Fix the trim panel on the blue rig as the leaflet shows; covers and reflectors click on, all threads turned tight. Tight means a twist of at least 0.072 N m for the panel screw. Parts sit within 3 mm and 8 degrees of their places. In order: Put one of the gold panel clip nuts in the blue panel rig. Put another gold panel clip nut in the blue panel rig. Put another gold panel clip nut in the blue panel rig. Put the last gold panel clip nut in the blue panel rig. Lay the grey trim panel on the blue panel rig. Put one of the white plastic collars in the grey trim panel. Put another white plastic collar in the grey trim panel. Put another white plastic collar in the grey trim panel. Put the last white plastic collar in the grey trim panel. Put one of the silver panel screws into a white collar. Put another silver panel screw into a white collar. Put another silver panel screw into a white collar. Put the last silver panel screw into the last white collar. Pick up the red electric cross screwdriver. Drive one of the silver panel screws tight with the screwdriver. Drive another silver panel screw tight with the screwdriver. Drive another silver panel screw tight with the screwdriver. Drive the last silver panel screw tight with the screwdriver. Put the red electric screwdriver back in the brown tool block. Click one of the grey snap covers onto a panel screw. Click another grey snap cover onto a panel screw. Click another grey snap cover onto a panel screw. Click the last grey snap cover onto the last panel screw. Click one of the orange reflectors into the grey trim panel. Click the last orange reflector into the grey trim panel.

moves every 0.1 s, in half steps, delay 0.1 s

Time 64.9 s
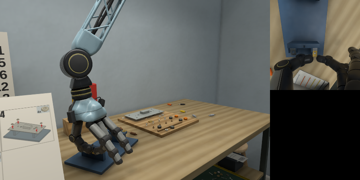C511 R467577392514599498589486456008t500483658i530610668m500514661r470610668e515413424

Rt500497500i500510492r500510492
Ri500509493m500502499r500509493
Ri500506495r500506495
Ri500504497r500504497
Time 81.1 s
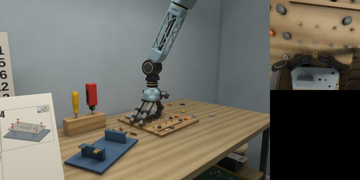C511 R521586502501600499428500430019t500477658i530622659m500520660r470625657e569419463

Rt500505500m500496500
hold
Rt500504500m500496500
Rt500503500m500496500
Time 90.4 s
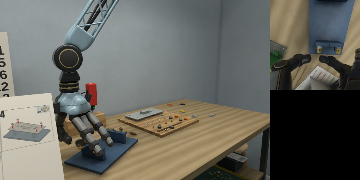C511 R449572401500600500589500455025t500476658i530624657m500524660r470625657e515411423

R559464572498546499500e547450540
R571484589498558499500t500497500e551466546
R577498594498570499500
R574500591498574499500
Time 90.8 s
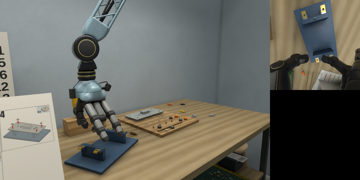C511 R462565416500600500568500427037t500469658i530625657m500529660r470625657e523401430

R571498587498578499500
R569500584498578499500
R563500581501578498500
R561500576501576498500
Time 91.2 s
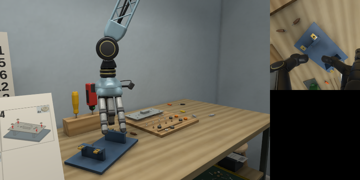C511 R476565434500600499518499402037t500469658i530625657m500529660r470625657e531395436

R560500573500576500500
R558498574500578500500
R554500577498578499500
R547500578500576500500
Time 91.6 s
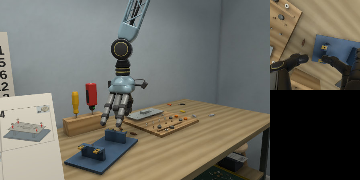C511 R488565449500600499462499408038t500469658i530625657m500529660r470625657e537392439

R541500582500576500500
R533498584500578500500
R529500587500578500500
R527502588500576500500
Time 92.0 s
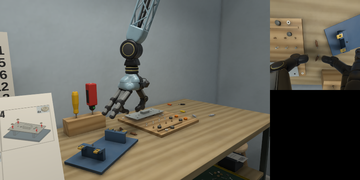C511 R496565466499600499418499443038t500469658i530625657m500529660r470625657e543392444

R523500591500576500500
R526498594500578500500
R527498597501578503500
R528500600502576501500
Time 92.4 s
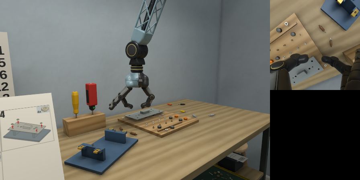C511 R502565485499600499400499496038t500469658i530625657m500529660r470625657e548396448

R529500607502576501500
R529500611502574501500
R530502610502568501500
R526506603502558501500
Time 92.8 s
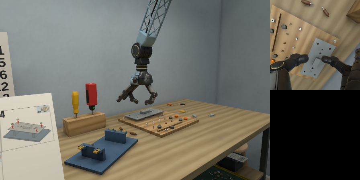C511 R508566508498600500413498549038t500469658i530625657m500529660r470625657e551402452

R521522581502546501500
R515538556502534501500
R509544528502518501500
R502538510502506501500
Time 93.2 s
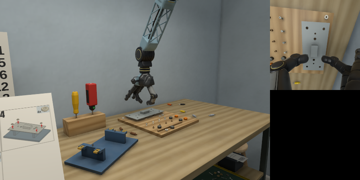C511 R512571523499600501433498574038t500469658i530625657m500529660r470625657e553414455

R500522500
R499508497
hold
hold
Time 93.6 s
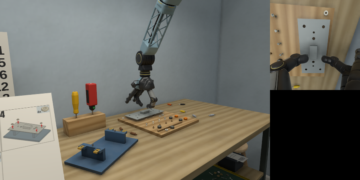C511 R512575524498600501433498575038t500469658i530625657m500529660r470625657e552420456

hold
R500512496501498498500
R499526493501496498500
R499534493500496500500
R500530500
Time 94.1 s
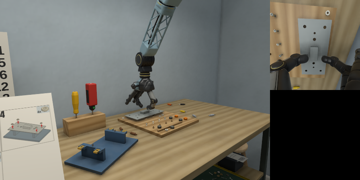C511 R512578523499600502432498574038t500469658i530625657m500529660r470625657e552422456

R502524501
R501516498
R500506500
hold
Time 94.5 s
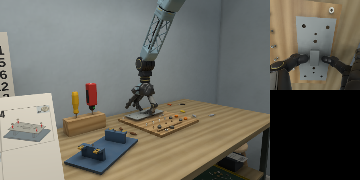C511 R512583523499600501432498573038t500469658i530625657m500529660r470625657e552426456

hold
Rt500505500m500497500
Rt500506500m500495500
hold
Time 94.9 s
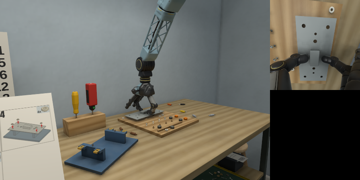C511 R512583523499600502432498573036t500470658i530625657m500529660r470625657e552426456

Rm500495500
Rt500502500m500495500
Rt500502500m500495500
Rt500499499m500499499r500499501
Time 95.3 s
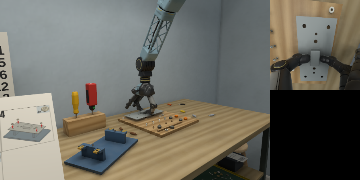C511 R512583523499600502432498573026t500474658i530625657m500523660r470625657e552426456

Rt500501499i500494505m500496498r500496504
R500498500i500493506r500493506
R500494500t500503499i500492506m500495498r500491507
R500484500i500492506r500492506
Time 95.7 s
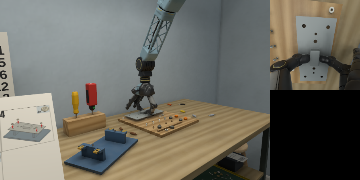C511 R512583523499600502432498573025t500474658i530619661m500522660r470618662e552426456

R500470500i500492506r500496503
R498448495t500503499i500492505
R495426482500498500500i500492505r500502499
R489422457500494500500i500492505
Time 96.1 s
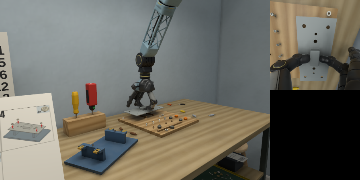C511 R512575522498600502432497573024t500474658i530609669m500522660r470609670e552420456

R483442425500492500500i500493504
R476470402498492499500
R474490392498490499500
R474498392499490497500
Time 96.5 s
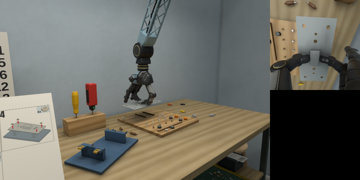C511 R508565506498600502428497569024t500474658i530602673m500522660r470611668e548403451

R475500390499490497500
R473498390498490499500
R473500390498488499500
R467498393498488499500
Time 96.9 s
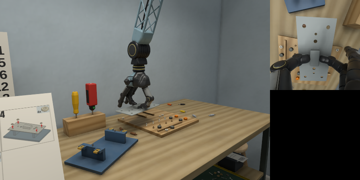C511 R502565483498600502423497563024t500474658i530601673m500522660r470611668e540394442

R457500395498488499500
R445500401500488500500
R437500410498488499500
R428498414498488499500
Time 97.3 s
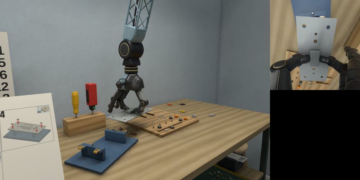C511 R493565462498600502417497556024t500474658i530601673m500522660r470611668e529390431

R424500417498488499500
R423500416500490500500
R422500418500490500500
R423498419500490500500
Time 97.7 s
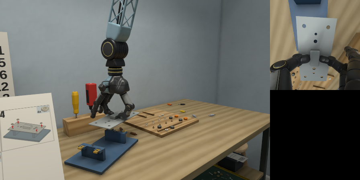C511 R477565445499600501413498549024t500474658i530601673m500522660r470611668e518390419

R426498423500492500500
R435504431499494502500
R445510443499496502500
R464518460500496500500
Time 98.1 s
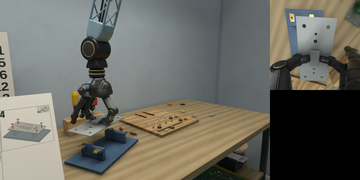C511 R462566430498600501411498545024t500474658i530601673m500522660r470611668e509392406

R481524480
R494520495
R500510500
hold
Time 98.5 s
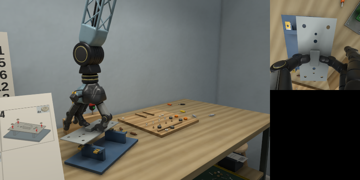C511 R459570426499600501410498543024t500474658i530601673m500522660r470611668e505396402

hold
hold
hold
hold
hold
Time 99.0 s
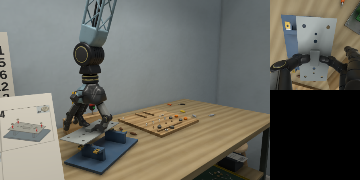C511 R459570426499600501410498543024t500474658i530601673m500522660r470611668e505397402

R512500494
R526500488
R536498484
R540498481498500499500
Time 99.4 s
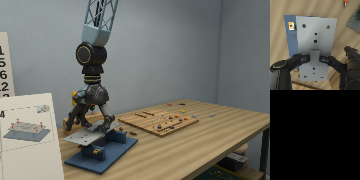C511 R462570424498600501410498543024t500474658i530601673m500522660r470611668e505396402

R540500481
R537504482499500497500
R526508488
R514510493
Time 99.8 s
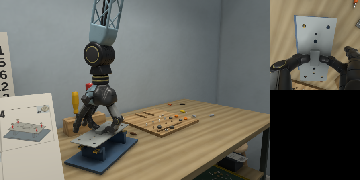C511 R470570421499600501410499543024t500474658i530601673m500522660r470611668e506393402

R508508497498500499500
hold
hold
hold
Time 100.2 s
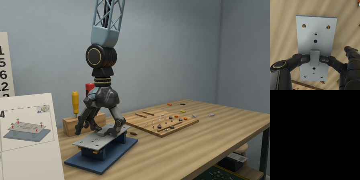C511 R471572420500600500410500543024t500474658i530601673m500522660r470611668e506394403

R497500501
R499504502
R500506500
R500506500
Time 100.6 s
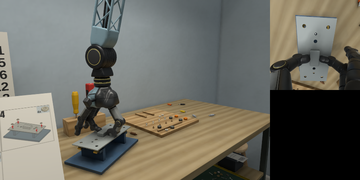C511 R471573420500600500410500543024t500474658i530601673m500522660r470611668e506394403

R498506499
R500508500
R500508500
R500508500
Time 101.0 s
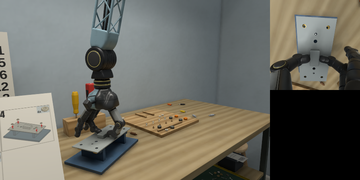C511 R471574420500600500410500543024t500474658i530601673m500522660r470611668e506396403

R500506500
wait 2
Ri500499501m500497499
Rt500501500i500499500m500499500
Rt500499500i500500499m500501500
Ri500501499
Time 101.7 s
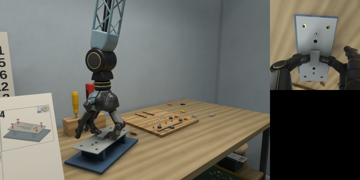C511 R471575420500600500410500543025t500474658i530600673m500522660r470611668e506397403

Rt500499500i500501500m500501500
Rt500499500m500501500
Rt500497500m500502500
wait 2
Rt500499500i500511493m500502500r500506495
R500496500t500501500i500516490r500508493
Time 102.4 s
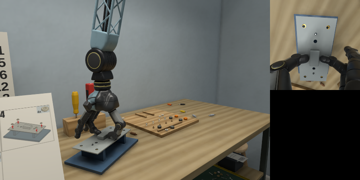C511 R471575420500600500410500543031t500471658i530601673m500525660r470611668e506397403

R500478500t500501500i500516490r500509492
R503456504i500512491r500509493
R512438517500502500500i500508494
R527436537500504500500i500504496r500503497
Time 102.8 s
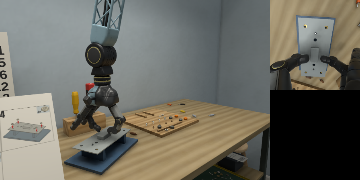C511 R471569421499600500410499543032t500471658i530620661m500526660r470623658e507393403

R545456568500508500500i500503497
R561484591498512499500i500505496r500501499
R566500603498516499500i500503497r500505496
R568504603500518500500r500505496
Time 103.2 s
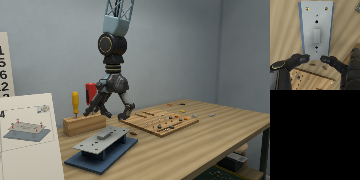C511 R481562435499600500413500550032t500471658i530620661m500526660r470621660e515384411

R569504602501520498500i500505496
R569504602501522498500i500505496
R566504603500522500500
R569504602500524500500i500503497
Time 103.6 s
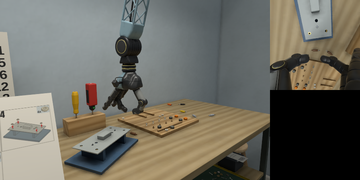C511 R495563457500600500421500562032t500471658i530623659m500526660r470624658e526386425

R569504602500524500500
R569504602500524500500
R568504603500524500500
R569504602500524500500
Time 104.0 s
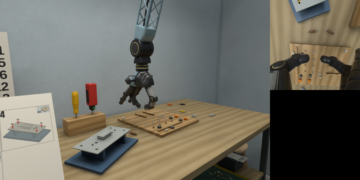C511 R509564478500600500433500574032t500471658i530624657m500526660r470623658e538389438

R567504601501522498500e558524550
R567502601501522498500e557526547
R568504603502520501500e556528545
R567506601502518501500e553532541
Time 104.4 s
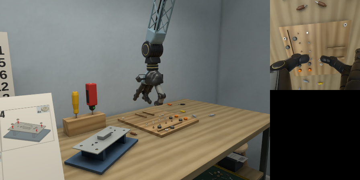C511 R523564499501600499446501584032t500471658i530625657m500526660r470623658e550394449

R562516592500516500500
R555532580500514500500
R536550555502510501500
R517562528502508501500
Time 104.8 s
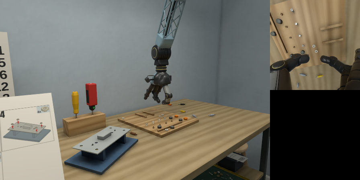C511 R536569517501600499456502590032t500471658i530625657m500526660r470623658e560403457

R504558506
R500544500
R501522498
R500506500
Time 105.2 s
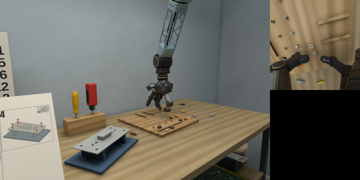C511 R537580519501600499459501591032t500471658i530625657m500526660r470623658e562414460

hold
hold
hold
R498508499
R496516498
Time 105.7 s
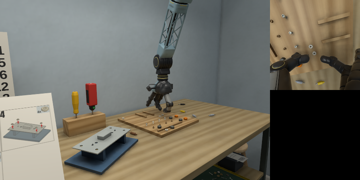C511 R537580519500600499458501591032t500471658i530625657m500526660r470623658e562415460

R499522497
R500522500
R501516498
R500510500
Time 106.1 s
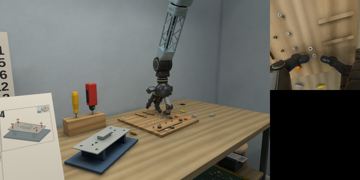C511 R537584519500600499458501591032t500471658i530625657m500526660r470623658e561419460

hold
R500502500
hold
hold
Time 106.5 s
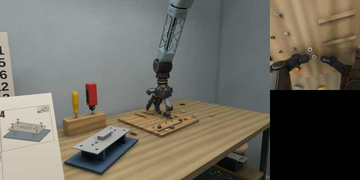C511 R537586519500600499458501591032t500471658i530625657m500526660r470623658e561420460

Rt500504500m500497500
Rt500505500m500495500
Rm500495500
Rt500503500m500495500
Rt500503500m500495500
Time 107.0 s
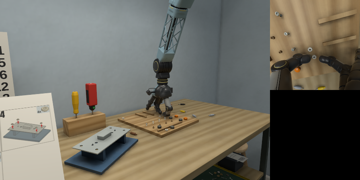C511 R537586519500600499458501591023t500476658i530625657m500522660r470623658e561420460

Rt500503500m500495500
Rt500503500m500495500
Rt500504500m500495500
Rt500504500m500495500
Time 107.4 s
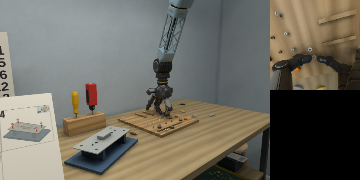C511 R537586519500600499458501591014t500479658i530625657m500516660r470623658e561420460

Rt500504500m500495500
Rt500505499m500495500
Rt500505499m500495500
Rt500501499m500498499r500501499
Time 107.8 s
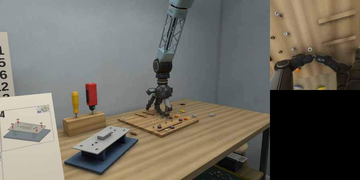C511 R537586519500600499458501591006t500482659i530625657m500511661r470623658e561420460

Rt500501498i500495504m500496497r500498501
R500498500i500493506r500497503
R500494500i500492506r500497503
R500488500i500493505m500497498r500499501
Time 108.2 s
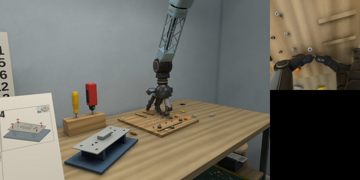C511 R537585519500600499458501591006t500482658i530620661m500511660r470619662e561420460

R501484498i500493505r500498501
R501472498
R500452500
R492432489500496500500i500498501r500495503
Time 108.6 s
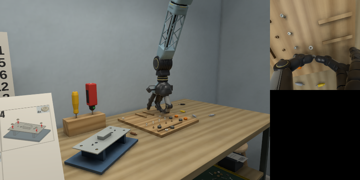C511 R537581519500600500458500591006t500482658i530612667m500511660r470617664e561416460

R481420466500492500500i500499501r500494504
R462432435500488500500
R446458410498484499500
R436486394499482497500
